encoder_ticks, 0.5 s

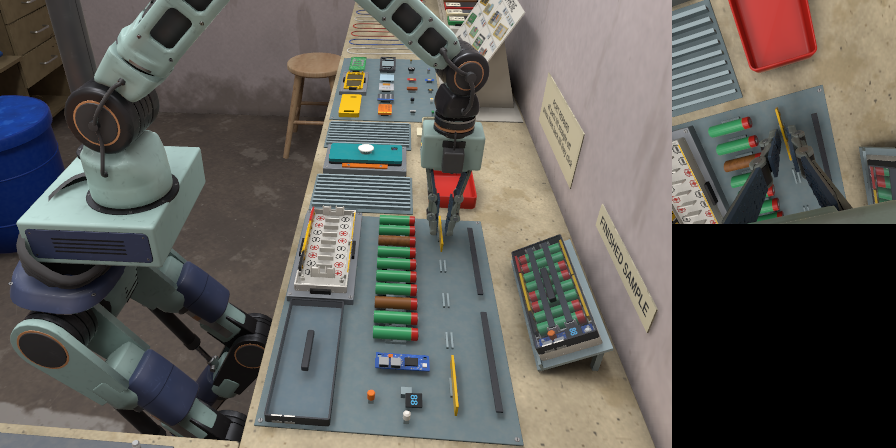R joints 5 38 15 95 -11 49 -75, 552 52 835, -1 1 -100, 100 -2 -1, 14. Torso joints 282. Camera 439 -811 1421, -7 82 -57, 100 8 -1
2110,2478,2217,3130,1919,2605,1195,14,282

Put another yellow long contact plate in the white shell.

2111,2478,2219,3130,1917,2605,1191,1,282
